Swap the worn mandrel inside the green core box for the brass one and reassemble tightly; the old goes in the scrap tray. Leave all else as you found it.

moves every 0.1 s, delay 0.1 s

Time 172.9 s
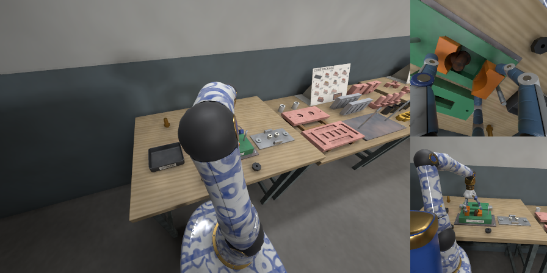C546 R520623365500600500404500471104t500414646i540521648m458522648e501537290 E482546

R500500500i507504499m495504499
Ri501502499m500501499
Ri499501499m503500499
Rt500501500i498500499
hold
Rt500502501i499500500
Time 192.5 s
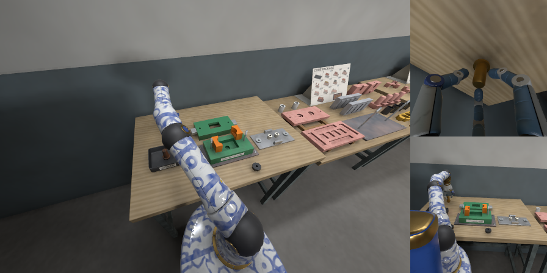C546 R439634420485595526414500450044t500470647i526515646m474515647e477581328 E482546

Rt500505500i496497500m505497500
Rt500505500i496497500m505497500
Rt500505500i496498500m505497500
Rt500505500i496498500m505497500
Rt500505500i496498500m505497500
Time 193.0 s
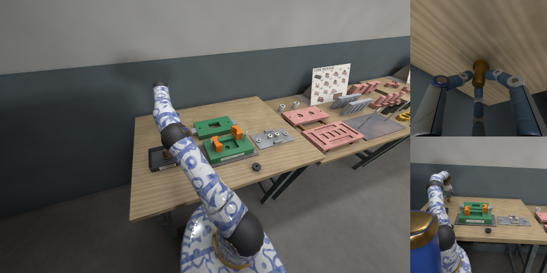C546 R439634420485595526414500450025t500480647i519511646m482510647e477580328 E482546

Rt500501500i496498500m501500499
Rt500504498i495497498m506496497
Rt500510495i489493494m514492492
Rt500512494i487492492m516490491
Rm515491492
R500499500i488493493
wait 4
R500498500
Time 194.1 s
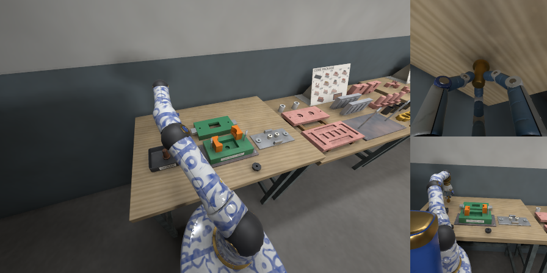C546 R439634420485596526414500450020t500483646i516509646m485509647e477580328 E482546

hold
hold
hold
R506485496499501500500
R514473492
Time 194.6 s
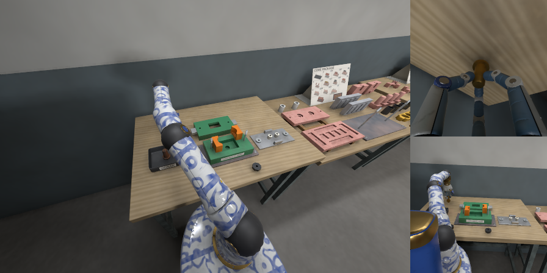C546 R440633420485596525414500450019t500483646i516509646m485509647e477580328 E482546

R530472484500502500500i486493493m514490492e500467475
R543478476499503499500t500513494i484492492m516489491
R549481471499504499500t500514493i483491490m518488489
R551483471499504499500t500515493i482491490m519487489
R551484471498503498500e514468471
